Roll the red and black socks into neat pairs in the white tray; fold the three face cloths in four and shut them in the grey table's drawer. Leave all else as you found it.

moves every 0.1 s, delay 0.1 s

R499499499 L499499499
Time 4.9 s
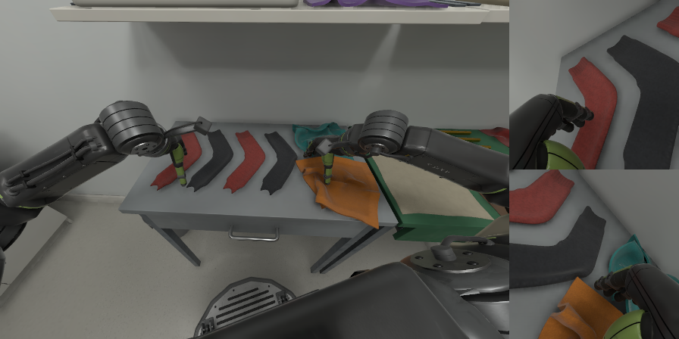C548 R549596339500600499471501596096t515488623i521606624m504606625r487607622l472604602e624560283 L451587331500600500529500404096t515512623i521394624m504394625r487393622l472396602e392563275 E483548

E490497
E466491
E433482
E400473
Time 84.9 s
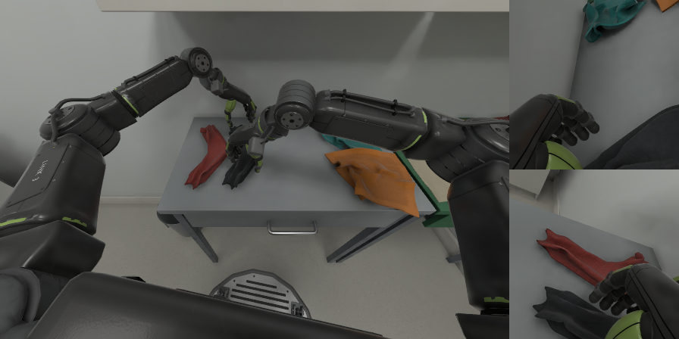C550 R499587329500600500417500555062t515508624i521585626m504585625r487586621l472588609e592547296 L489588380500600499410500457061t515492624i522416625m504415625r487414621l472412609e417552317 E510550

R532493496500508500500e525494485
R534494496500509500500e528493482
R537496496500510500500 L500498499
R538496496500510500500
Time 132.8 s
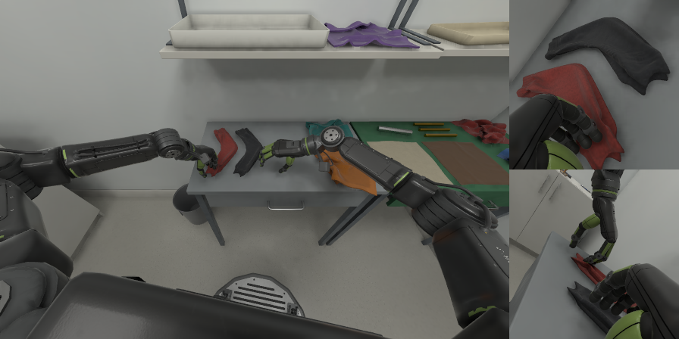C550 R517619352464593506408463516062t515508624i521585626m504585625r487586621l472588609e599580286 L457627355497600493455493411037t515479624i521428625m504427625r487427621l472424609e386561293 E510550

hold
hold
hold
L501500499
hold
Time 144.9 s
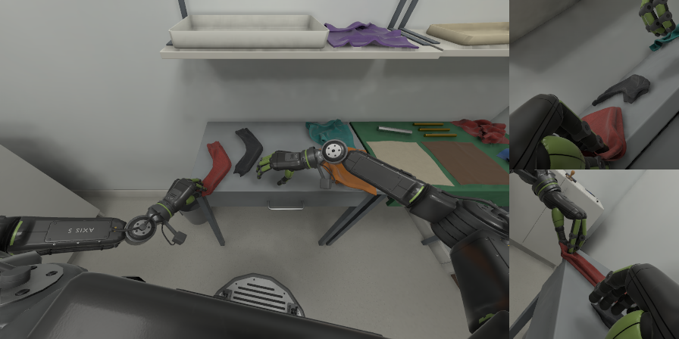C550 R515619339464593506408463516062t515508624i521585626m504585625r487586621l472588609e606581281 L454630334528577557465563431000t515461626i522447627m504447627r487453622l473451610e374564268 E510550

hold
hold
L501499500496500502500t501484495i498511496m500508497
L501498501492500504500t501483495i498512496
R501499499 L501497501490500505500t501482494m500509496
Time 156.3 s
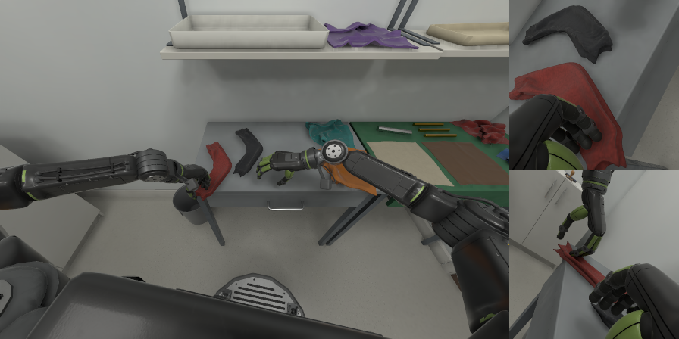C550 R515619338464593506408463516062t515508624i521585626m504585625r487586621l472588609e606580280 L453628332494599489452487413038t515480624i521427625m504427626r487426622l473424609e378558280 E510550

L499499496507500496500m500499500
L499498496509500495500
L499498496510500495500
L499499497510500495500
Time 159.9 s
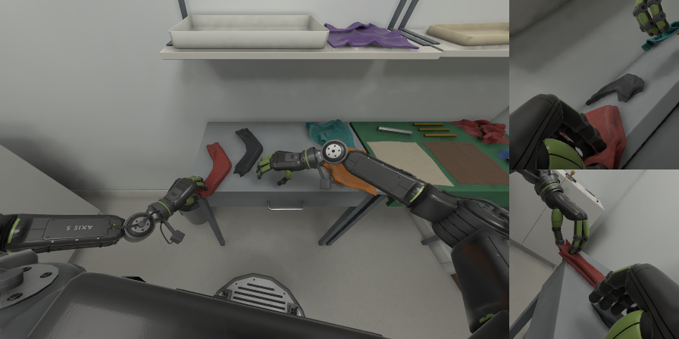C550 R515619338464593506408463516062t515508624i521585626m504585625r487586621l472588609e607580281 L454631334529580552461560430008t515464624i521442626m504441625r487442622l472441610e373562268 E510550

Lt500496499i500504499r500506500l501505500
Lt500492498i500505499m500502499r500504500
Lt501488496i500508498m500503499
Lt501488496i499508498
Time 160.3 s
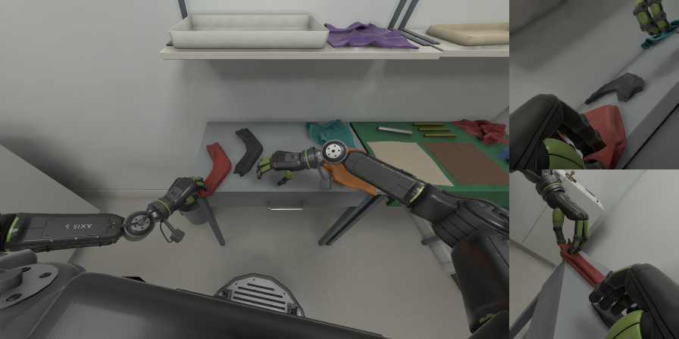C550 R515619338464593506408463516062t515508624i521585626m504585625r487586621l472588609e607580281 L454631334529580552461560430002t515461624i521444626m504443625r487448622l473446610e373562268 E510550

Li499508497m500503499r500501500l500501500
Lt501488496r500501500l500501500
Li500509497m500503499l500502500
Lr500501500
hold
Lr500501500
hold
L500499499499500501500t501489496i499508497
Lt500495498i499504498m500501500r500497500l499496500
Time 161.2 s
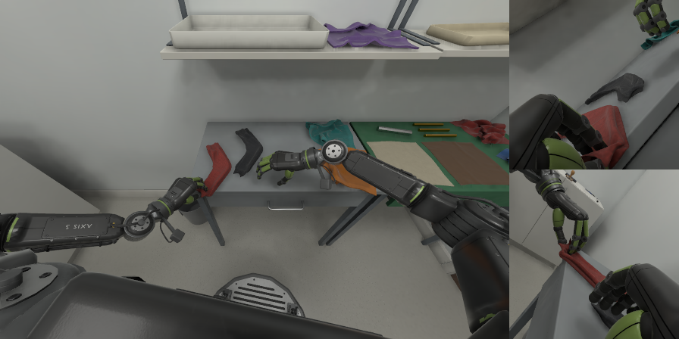C550 R515619338464593506408463516062t515508624i521585626m504585625r487586621l472588609e607580281 L454631334529580552461559429001t515461624i522445626m504444625r487449622l473448610e373562268 E510550

L500499498498500501500t500504500i499496499m500495500r500492500l498490500
L500499497t500507501i500494500m500494501l500490500
L500499497499500501500t500512501i500490500m500491501r500488500l500491500
L499500498t500509501l501493500
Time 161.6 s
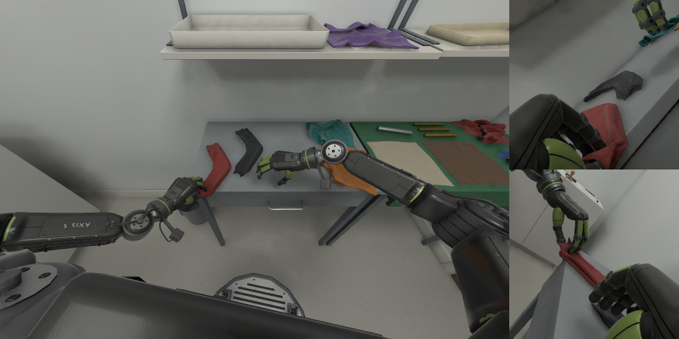C550 R515619338464593506408463516062t515508624i521585626m504585625r487586621l472588609e607580281 L454631333528582550461557428010t515465624i521440625m504439625r487442622l472438610e373561267 E510550

L499500498499500501500t500508500i500493500m500494500r500491500l500492500
Lt500504500
L501499498t500505500i500495500m500495500r500494500l500493500
L500499498m500496500
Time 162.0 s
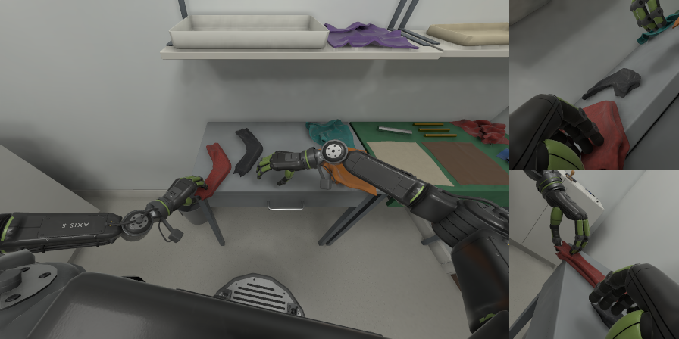C550 R515619338464593506408463516062t515508624i521585626m504585625r487586621l472588609e607580281 L453631333527583549460556427027t515474624i521432625m504432625r487432622l472430610e373561267 E510550

L500500498t500506500i500495500m500494500r500494500l500495500
Lt500504500
L501501499t500505500i500495500m500495500r500495500l500495500
L501501499501500499500
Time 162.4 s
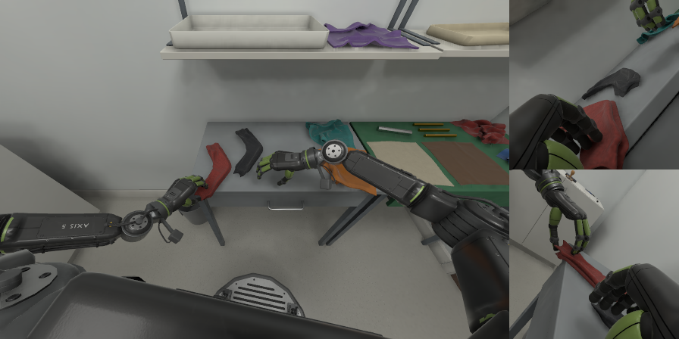C550 R515619338464593506408463516062t515508624i521585626m504585625r487586621l472588609e607580281 L453632332527583549460556427038t515480625i521427625m504426625r487426622l472424610e373561267 E510550

L500501498t500505500i500495500m500495500r500495500l500495499
L500500498502500499500
L501500498t500505500i500496500m500496500r500496500l500496500
L501501499502500499500
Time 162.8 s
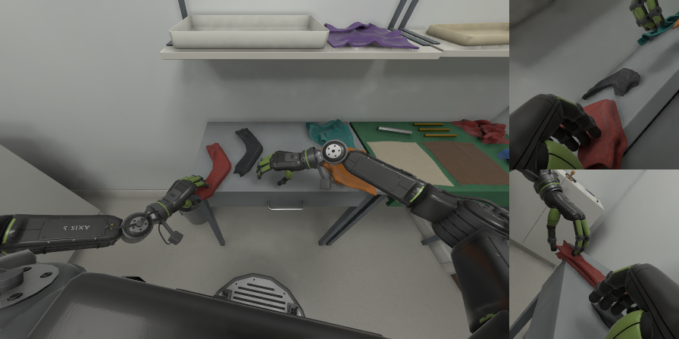C550 R515619338464593506408463516062t515508624i521585626m504585625r487586621l472588609e607580281 L453632332528581551461558429048t515484625i521422625m504421625r487421622l472419609e373562267 E510550

L501502499503500499500t500504500i500496500m500496500r500496500l501497500
L501502498503500499500l501498500
L500502498503500499500t500504500i500496500m500496500r500496500l500497500
L500502499503500498500l500497500
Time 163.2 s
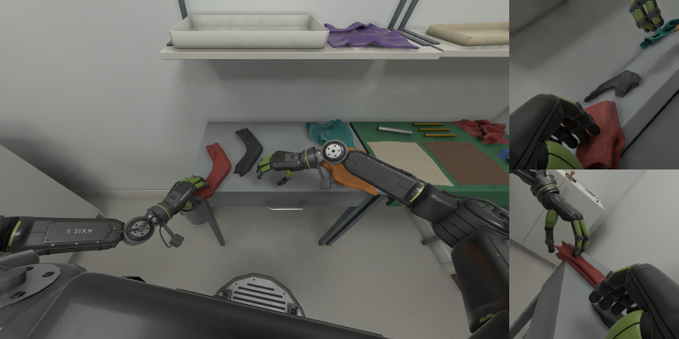C550 R515619338464593506408463516062t515508624i521585626m504585625r487586621l472588609e607580280 L453633332529579554462561431056t515488625i521418625m504417625r487417622l473415609e374564268 E510550

hold
hold
L501499499501500500500
hold
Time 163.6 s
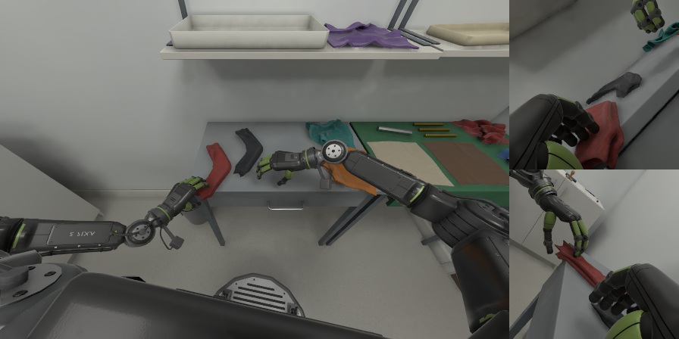C550 R515619338464593506408463516062t515508624i521585626m504585625r487586621l472588609e607580280 L453634332530577556463563432060t515491625i521416625m504415625r487415622l473413609e374565269 E510550

hold
L500500499503500499500t500503500i500497500m500497500r500497500
L501502500506500497500t500505500i500495500m500495500r500495500l500497500
L501503500506500496500e504507508
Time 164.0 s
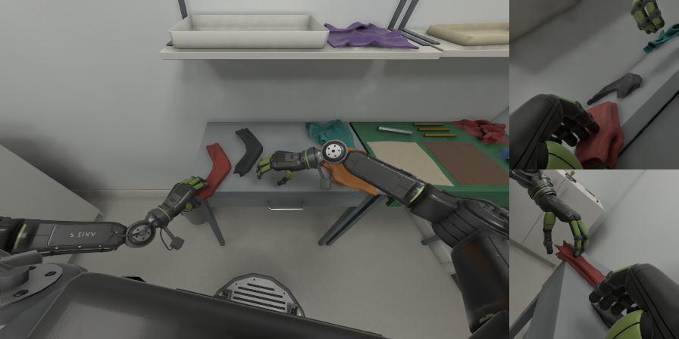C550 R515619338464593506408463516062t515508624i521585626m504585625r487586621l472588609e607580281 L453635332532574559464567435065t515493625i521413625m504413625r487413622l472412609e375566269 E510550

L501502500506500497500
L502501501506500497500l500498499
L502501501505500497500
L503500502505500498500
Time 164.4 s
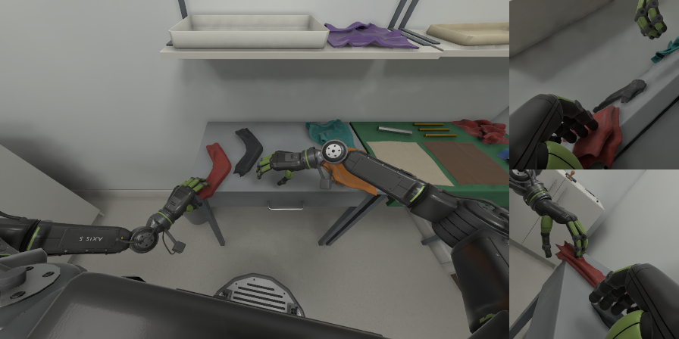C550 R515619338464593506408463516062t515508624i521585626m504585625r487586621l472588609e607580280 L454636333535568564468573440070t515496625i521411625m504411625r487410622l472409609e376569272 E510550

L503499502505500498500i500501500r500503500l500502501
L503499503504500498500t501495500i500503500m500502500r500506500l500506501
L503499504504500498500t500498500i500502500r500502500l500502501
L502499504t500496500i500502500r500504500l500504500
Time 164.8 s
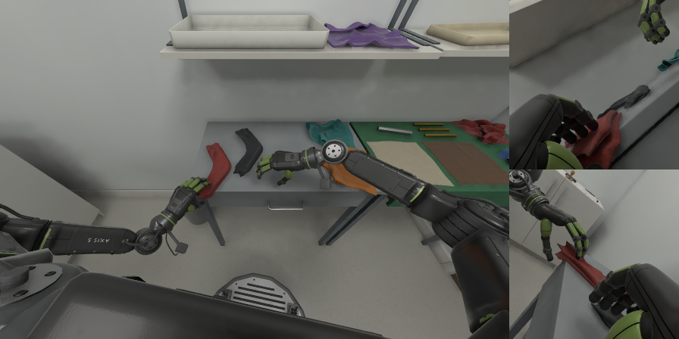C550 R515619338464593506408463516062t515508624i521585626m504585625r487586621l472588609e607580280 L455636335538562569470579446066t515493625i521413625m504412625r487414622l472413609e378572274 E510550

L502498502502500499500t500499500i500502500m500503500r501500500l500499500
Lt500496500i500503500m500501500r500504500l500504500
L501498499t500497500i500503500m500504500r500501500l500501500
Lt500496500m500501500r500504500l500505500
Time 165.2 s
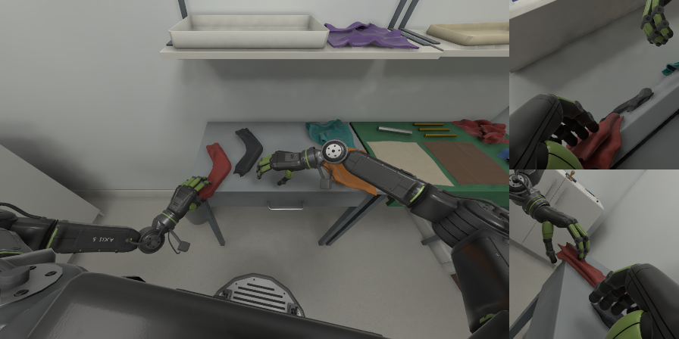C550 R515619338464593506408463516062t515508624i521585626m504585625r487586621l472588609e607580280 L455635336538560570471580447060t515490625i521416625m504414625r487417622l472415610e378573274 E510550

L500497499499500500500t500497500i500504500m500505500r500502500l500502500
L500496498t500497500i500502500m500501500r500504500l500504500
L500496498499500501500t500493500i500505500m500503500r500504500l500503500
L500496497t500499500i500501500m500501500r500505500l500504500
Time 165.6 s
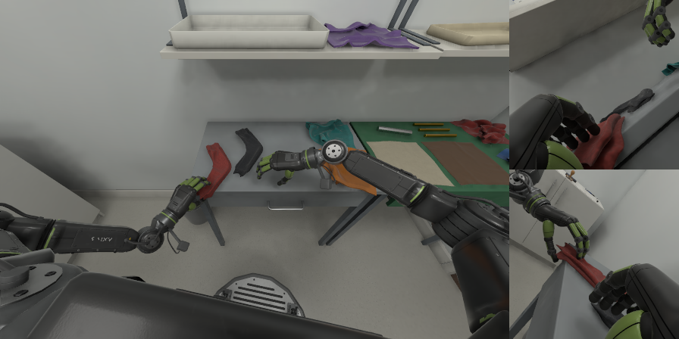C550 R515619338464593506408463516062t515508624i521585626m504585625r487586621l472588609e607580280 L455634336538561569471579446051t515485625i521420625m504418625r487421622l472420610e378572274 E510550

L500496497t500495500i500504500m500503500l500503500
L500496498499500501500i500505500m500505500r500503500
L500496498t500496500m500505500r500504500l500504500
L500496498499500501500t500496500i500505500m500505500
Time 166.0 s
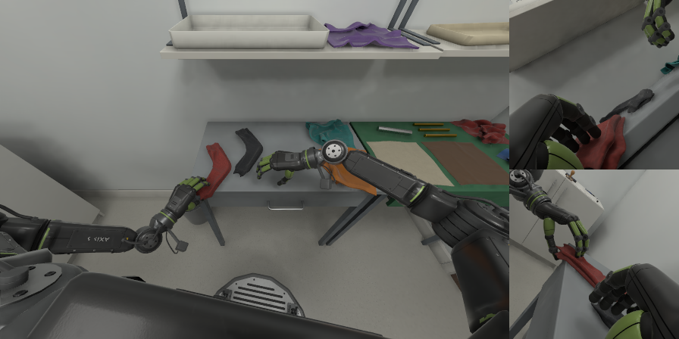C550 R515619338464593506408463516062t515508624i521585626m504585625r487586621l472588609e607580280 L455633335537562569470578445044t515482625i521424625m504422626r487425622l472423610e377570273 E510550

L500497498t500496500i500505500m500505500r500505500l500504500
L500497498499500501500t500496500i500505500m500505500l500503500
L501497498498500501500t500495500i500505500m500505500r500505500l500504500
L501496498t500495500i500504500m500505500r500503500l500504500
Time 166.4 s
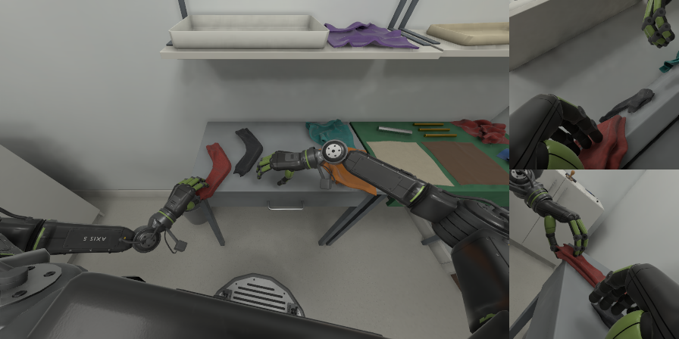C550 R515619338464593506408463516062t515508624i521585626m504585625r487586621l472588609e607580280 L455633335537564567469576444033t515477625i521430625m504428626r487430622l472427610e376569272 E510550

L500496498498500501500t500497499i500502499m500501499r500505500l500505500
L500497498498500501500t500492498i500504499m500503499r500505500l500506500
L500497499498500501500t500495500i500504500m500505500
L500496499498500501500t500498501i500502501m500504501
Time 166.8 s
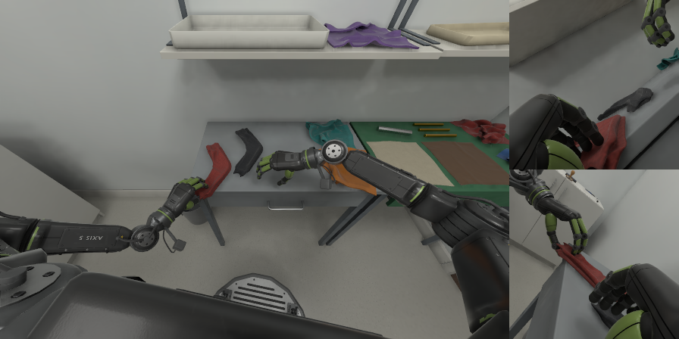C550 R515619338464593506408463516062t515508624i521585626m504585625r487586621l472588609e607580281 L454632334536567565468574441022t515470624i521435625m504432625r487436622l472434610e375567271 E510550

L501496499498500502500t500499501i500503501m500504501r500502500l500502500
L501497499497500502500t500501500i499500500m500501500r500503500l500503500
L501498499496500502500t500493498i500504499m500503499r500504500l500504500
L501497499496500503500t501488496i500506498m500504498r500504500l500504500
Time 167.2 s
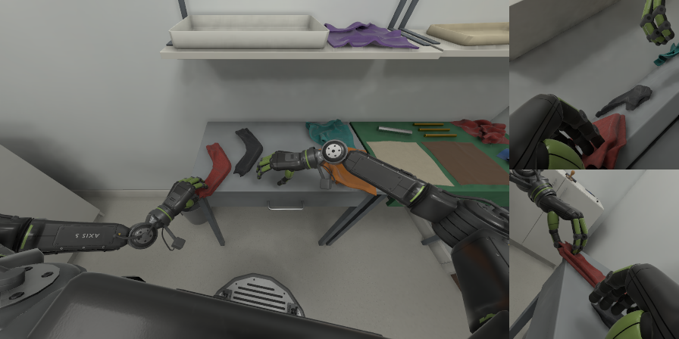C550 R515619338464593506408463516062t515508624i521585626m504585625r487586621l472588609e607580280 L454631334534571562466571438018t515469624i521437625m504436625r487439622l472437610e375565270 E510550

L501497500494500503500t501485496i500508498m500504499
L501497501493500504500t501490497m500503499
L501497500492500505500t500498500i500501500m500501500
L501497500493500504500t499502501i500499500r500501500l501501500
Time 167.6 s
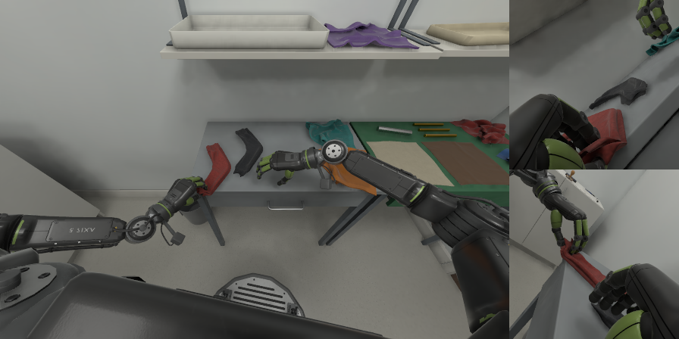C550 R515619338464593506408463516062t515508624i521585626m504585625r487586621l472588609e607580281 L454631334529579554462562431003t516459622i521442624m504440624r487442622l472440610e374563269 E510550

L501498500495500503500i500500501r500502500
Lt500500501i500501500l500502500
Lt499503502i500501501m500503501r500499500l500500499
Lt500501501i500499500m500499501r500501500l500501500
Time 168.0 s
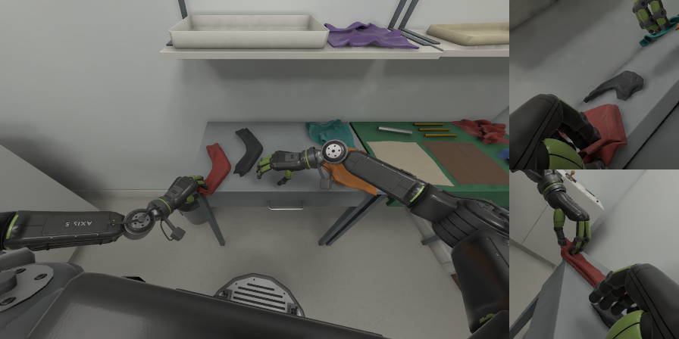C550 R515619338464593506408463516062t515508624i521585626m504585625r487586621l472588609e607580280 L454631334527582551461558428005t515461623i521442625m504440624r487443622l472441609e374562268 E510550

Lt500496499i500502499m500501500l500501500
Lt500499500i500501500r500503500l500503500
Lt500496499i500503500m500502500
Lt501492497i500505499m500503499
Lt501489496i500506498m500503499
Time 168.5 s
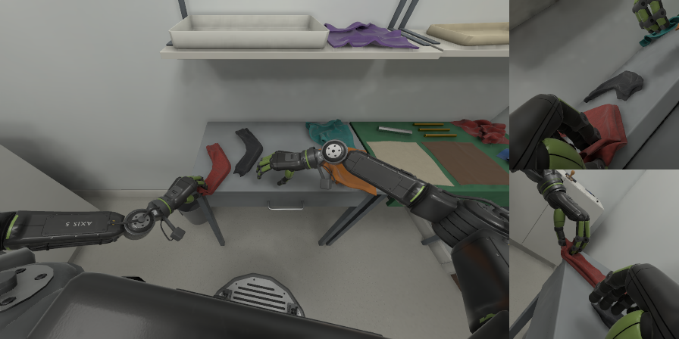C550 R515619338464593506408463516062t515508624i521585626m504585625r487586621l472588609e607580281 L454631334527582551461558428003t515460623i521442625m504441625r487445622l472444609e374562268 E510550

Li500506498m500503499r500501500
Lt500496499i500503499m500501500
Lt500498499i499502499
Lt500497499l500501500
Lt500496499i499503499
Lt501495499i500504499
Lt500497499i500503499
Lr500501500
Li500503499
Lt500496499i500504499
Lt500497499i500503499
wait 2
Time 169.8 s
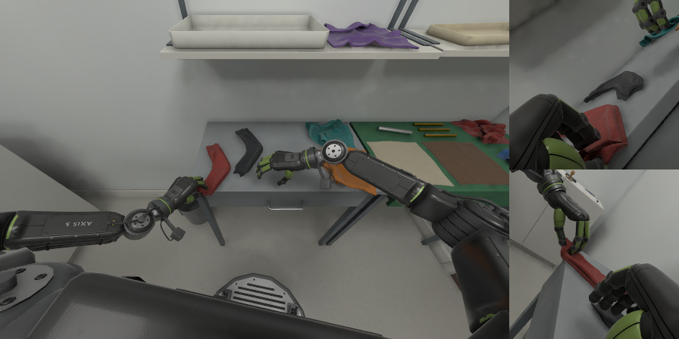C550 R515619338464593506408463516062t515508624i521585626m504585625r487586621l472588609e607580281 L454631334527582551461558428002t515459623i521442625m504443624r487447622l472445609e374562268 E510550

Lt500496499i500504499
Lt500497499i500503499
hold
hold
Lt500496499
Lt500497499
hold
hold
Lt500496499
Lt500497499
hold
hold
Lt500496499
Lt500497499
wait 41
L501498500499500500500
L501497501495500503500
L502495501491500506500
L502494502489500506500
L502493502488500506500
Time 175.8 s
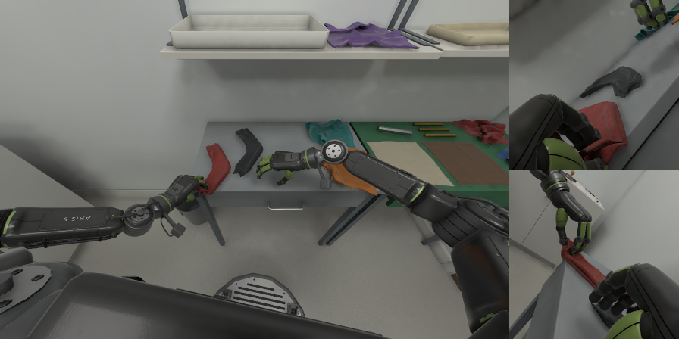C550 R515619338464593506408463516062t515508624i521585626m504585625r487586621l472588609e607580281 L454630335523587543458549423002t515459623i521443625m504443624r487447622l472445609e373560268 E510550

L502494502488500507500t500496499
L503495501488500507500t500495498i500504499
L503495501488500506500t500499501i500503501m500503501r500505500l500504500
L502495502488500506500t500504501r500506500l500505500
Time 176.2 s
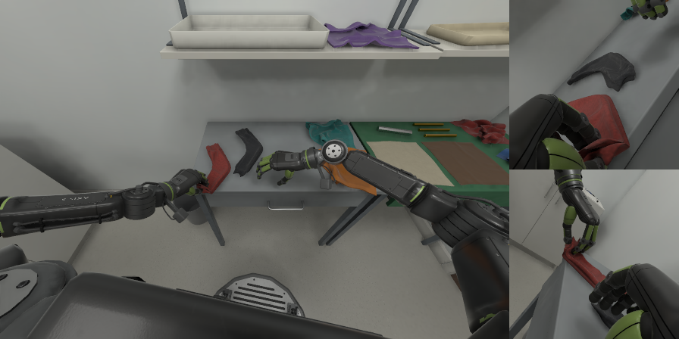C550 R515619338464593506408463516062t515508624i521585626m504585625r487586621l472588609e607580280 L455628335514595526454530416001t515459623i521443625m504443625r487447622l472445609e374558271 E510550

L502496502488500507500i500505500m500504500l500505500
L503497502488500507500t500502500i500507499m500506500
L503496502488500506500i500507499
L502496502488500506500i500506499m500505500
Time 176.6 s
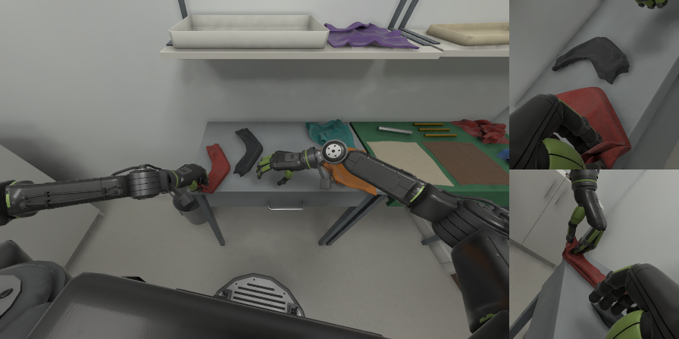C550 R515619338464593506408463516062t515508624i521585626m504585625r487586621l472588609e607580280 L455627336505599509452510413002t515464625i522447626m504448626r487453622l472450609e376558277 E510550

L503496502488500507500t500495499i499503499m500501499e510495521
L503497502488500507500t501488497i499505498m500503498
L503497503489500507500t501482495i499508497m501504498
L503497503489500506500t502481494i499508497
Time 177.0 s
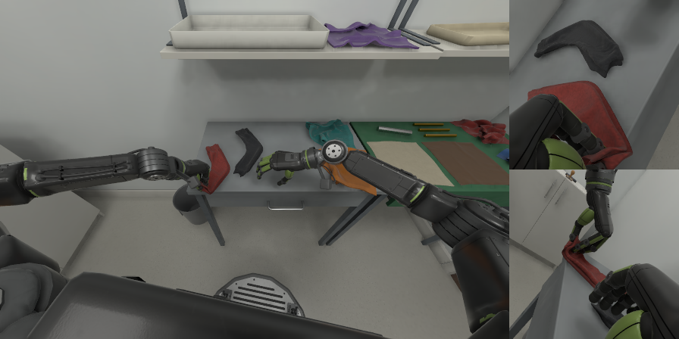C550 R515619338464593506408463516062t515508624i521585626m504585625r487586621l472588609e607580280 L456626337495599491452490413000t515465625i521450625m504450625r487453622l472451609e381556286 E510550

L503497503488499506500t502480494
L503497503489499506500i499509497m500505498
L504498503489500506500
L503499504489500506500
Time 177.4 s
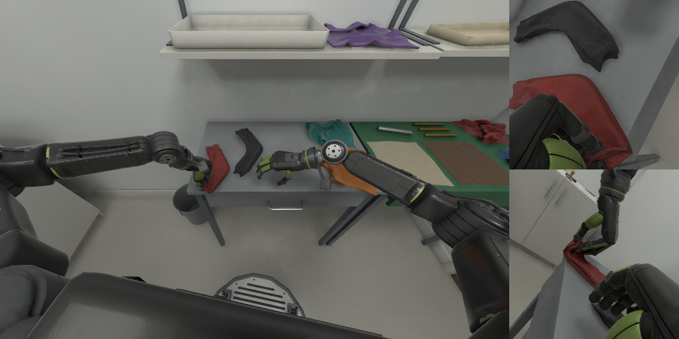C550 R515619338464593506408463516062t515508624i521585626m504585625r487586621l472588609e607580280 L456625338486596474454471416000t515464625i522449626m504451626r487453622l472451609e387555294 E510550

L503499504489500506500
L503499503489500507500i498511496
L503499503489500507500
L503500504489500507500
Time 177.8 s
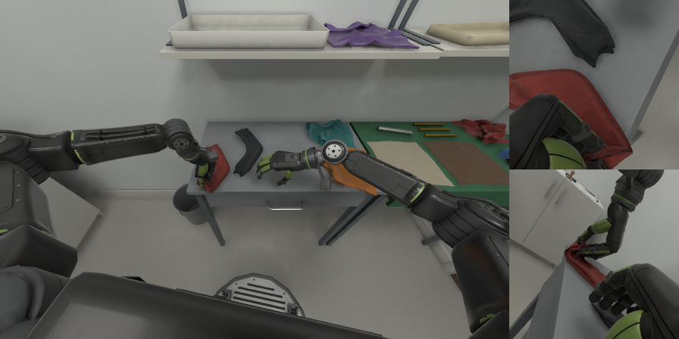C550 R515619338464593506408463516062t515508624i521585626m504585625r487586621l472588609e607580280 L457625339477588458458453423000t515464625i522449626m504451626r487453622l472451609e394555302 E510550

L503500504489500506500t501481493
L503500504489500506500e521497517
L503500504489501506500
L503500503490501506500
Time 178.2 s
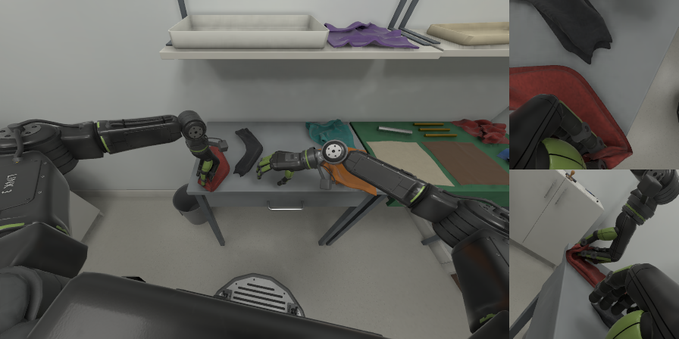C550 R515619338464593506408463516062t515508624i521585626m504585625r487586621l472588609e607580280 L458625340470577444463437432000t515464625i522449626m504451626r487453622l472451609e403555309 E510550

L503500503491500505500
L503500503492500505500
L503500503494500504500
L503500503496500503500
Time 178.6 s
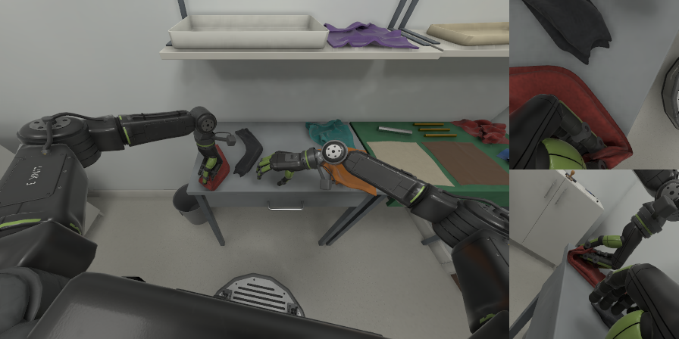C550 R515619338464593506408463516062t515508624i521585626m504585625r487586621l472588609e606580280 L459625342464567435468425442000t515464625i522449626m504451626r487453622l472451609e410556314 E510550

L502499504497500502500
L502500504498500501500
L503500504498500501500
L503501504
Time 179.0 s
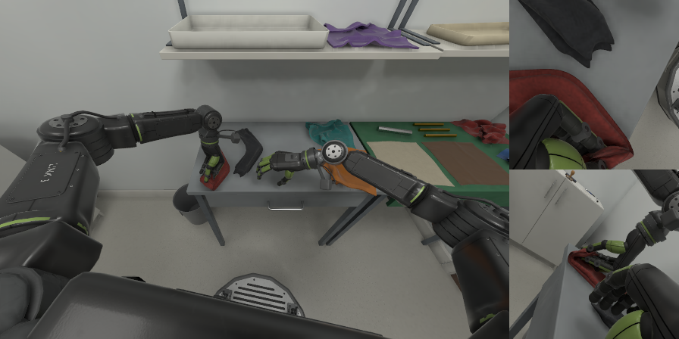C550 R515619338464593506408463516062t515508624i521585626m504585625r487586621l472588609e606580280 L459626344462563432470422445000t515464625i522449626m504451626r487453622l472451609e414557316 E510550

L503501504
L503501504
L502500502500500500500
hold
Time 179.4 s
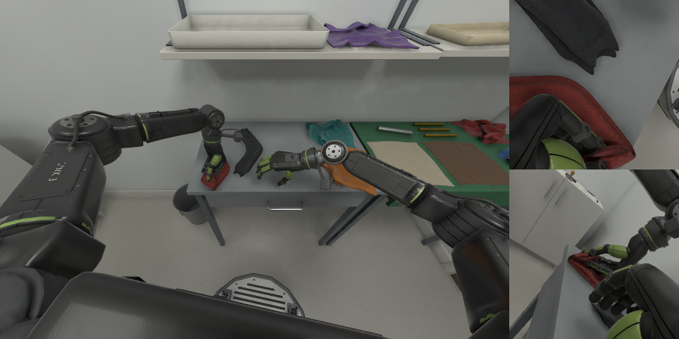C550 R515619338464593506408463516062t515508624i521585626m504585625r487586621l472588609e606580280 L461626346462562431470421446000t515464625i522449626m504451626r487453622l472451609e417557317 E510550

hold
L500498499503500499500
L500497499506500497500t501485495i498507497m500502498r500497500l500498500
L500496499508500496500t500493497i499499499m500496499r500493500l500494500
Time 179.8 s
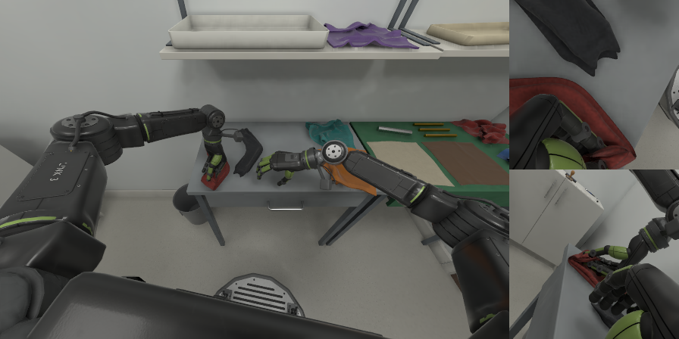C550 R515619338464593506408463516062t515508624i521585626m504585625r487586621l472588609e606580280 L461626346463564433469423444000t515464625i522449626m504451626r487453622l472451609e414557316 E510550

L500497499509500495500t500498499i499495500m500493500r500489501l500493500
L501497500509500495500t500500499i500490501m501491500r500492500l500492500
L501498500509500495500i500489500m501492500r500494500l500493500
L501498500510500494500t501501499i500489497m500496500r500497499
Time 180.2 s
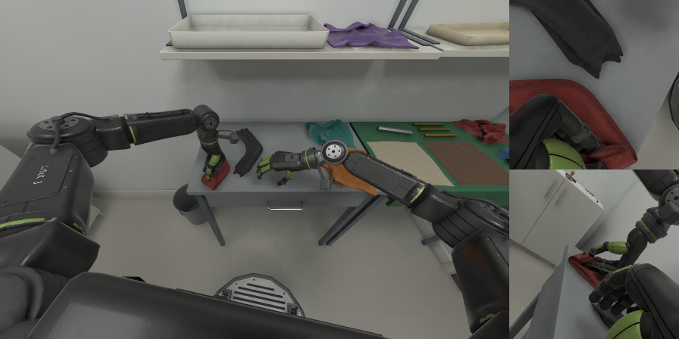C550 R515619338464593506408463516062t515508624i521585626m504585625r487586621l472588609e606580280 L461626346468576443463435433007t515464624i521443627m504442625r487443622l472441609e408556312 E510550

L500498499511500494500t501502500i500494498m500498501r500497500l500496500
L500498499512499493500t500502500i500498499m500499500r500498500e482498488
L500498500513500493500t500502500m500499500r500498500l500498500
L500499500513500493500
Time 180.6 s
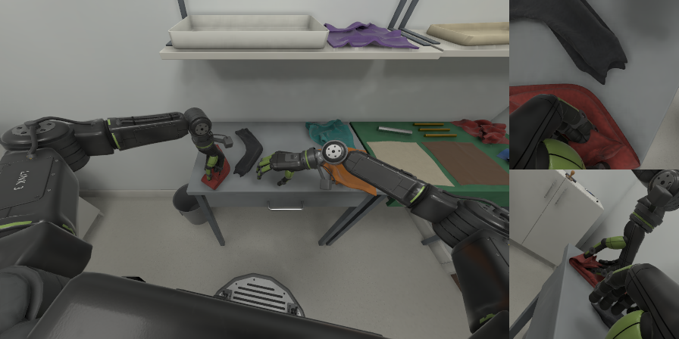C550 R515619338464593506408463516062t515508624i521585626m504585625r487586621l472588609e607580280 L462626347476586456459449424012t515466624i521438625m504440625r487440622l472438609e400555307 E510550

L501499500513500493500t500502500i500500501m500498500r500498500l500498500
L501499500512500493500
L501499500512500493500t500503500i500498500m500497500r500497500l500497500
L501499500511500494500r500498500
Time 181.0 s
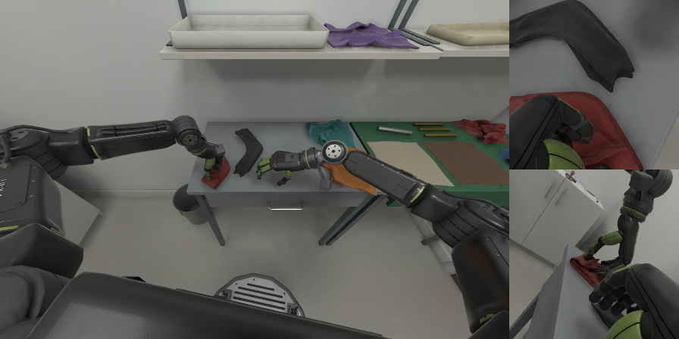C550 R515619338464593506408463516062t515508624i521585626m504585625r487586621l472588609e607580280 L462626348486596475454472416016t515468624i521438626m504438625r487437622l472435609e393556301 E510550

L501499500511500494500t500504500i500496500m500497500r500497500l500497500
L501499500511500494500
L501500500510500495500t500504500i500496500m500496500r500496500l500496500
L501499500510500495500
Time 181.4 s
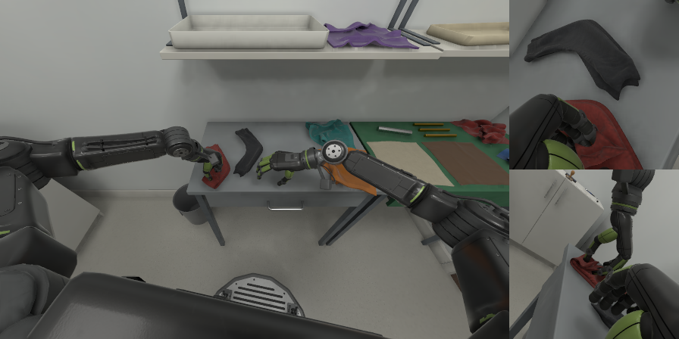C550 R515619338464593506408463516062t515508624i521585626m504585625r487586621l472588609e607580280 L463627349494599489452487413022t515472624i521435626m504435625r487435622l472432609e388558296 E510550

L501500500509500495500t500504500i500496500m500495500r500495500l501496500
L501500500509500495500m500497500
L501500500508500495500l500498500
L501499499505500497500
